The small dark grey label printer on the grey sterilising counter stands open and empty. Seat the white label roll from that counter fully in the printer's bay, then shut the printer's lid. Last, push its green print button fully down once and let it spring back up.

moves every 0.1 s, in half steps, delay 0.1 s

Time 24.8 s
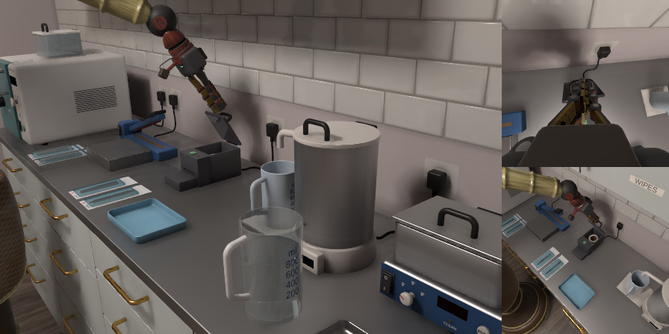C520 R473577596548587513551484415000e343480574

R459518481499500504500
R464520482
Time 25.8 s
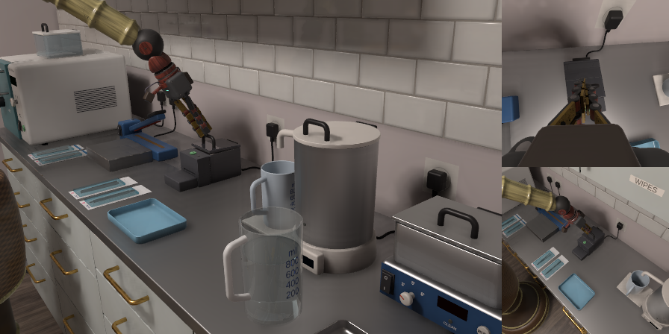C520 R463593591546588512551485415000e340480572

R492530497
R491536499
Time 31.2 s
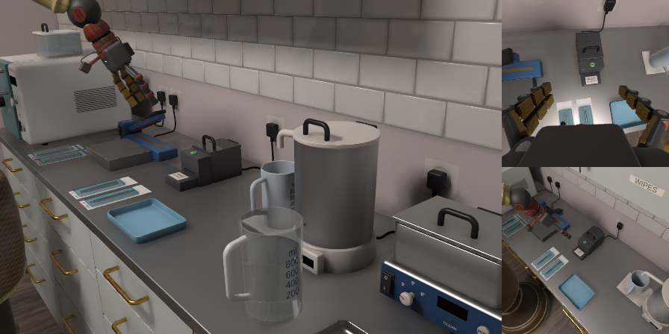C520 R427570580544589512551486415132e302464566

hold
hold
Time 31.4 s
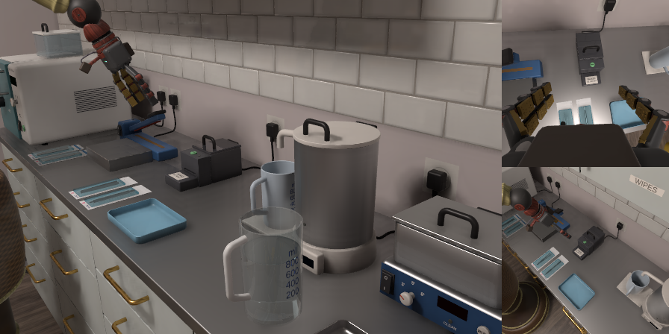C520 R427570580544589512551486415132e302464566

hold
hold
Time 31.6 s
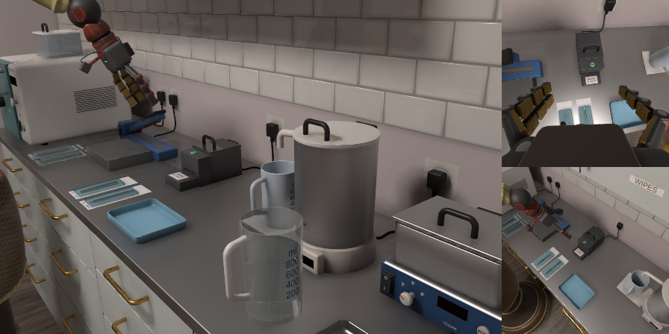C520 R427570580544589512551486415132e302464566

done
